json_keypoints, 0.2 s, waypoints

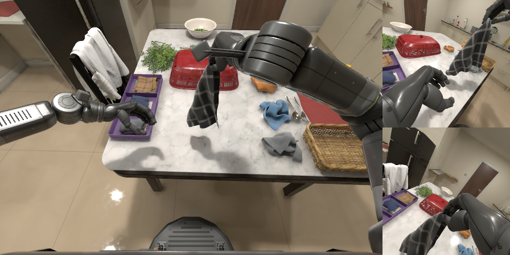R 473 -60 375, 38 19 -90, 92 6 40, 0, tips 16 49 120, 22 59 125, 4 55 124, -13 53 122, -28 55 109. L 415 146 194, -36 -72 -59, -89 45 0, 36, tips 15 -21 124, 21 -72 126, 4 -73 125, -13 -73 122, -27 -75 109. Base. Head 0 52. Camera 78 1 640, 60 0 -80, 0 -100 0
{"right": {"points": [427.1, -83.3, 483.8, 463.8, -61.0, 371.3, 482.1, -59.8, 379.3], "thumb": [15.7, 49.4, 120.2], "index": [21.7, 59.1, 125.0], "middle": [3.6, 54.5, 123.6], "ring": [-12.5, 53.2, 121.5], "little": [-28.0, 55.1, 109.3]}, "left": {"points": [458.8, 231.6, 265.5, 389.9, 158.3, 194.3, 440.2, 133.0, 194.0], "thumb": [15.0, -21.2, 124.2], "index": [21.4, -72.1, 125.5], "middle": [3.8, -72.9, 125.4], "ring": [-12.6, -73.3, 121.6], "little": [-27.3, -74.9, 109.4]}, "base": [0.0, 0.0, 0.000], "head": [0.001, 0.906]}

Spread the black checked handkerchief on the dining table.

{"right": {"points": [430.0, -76.4, 481.6, 469.5, -58.8, 369.2, 487.8, -59.7, 377.2], "thumb": [18.6, 68.0, 109.8], "index": [20.1, 42.1, 118.0], "middle": [4.6, 49.8, 121.6], "ring": [-12.5, 53.6, 121.6], "little": [-27.9, 55.6, 109.3]}, "left": {"points": [458.8, 229.3, 261.7, 394.5, 147.5, 195.4, 447.5, 126.2, 195.0], "thumb": [15.0, -20.6, 124.2], "index": [21.4, -73.0, 125.5], "middle": [3.9, -72.5, 125.3], "ring": [-12.5, -73.4, 121.6], "little": [-27.3, -75.4, 109.4]}, "base": [0.1, 0.1, 0.000], "head": [-0.001, 0.904]}
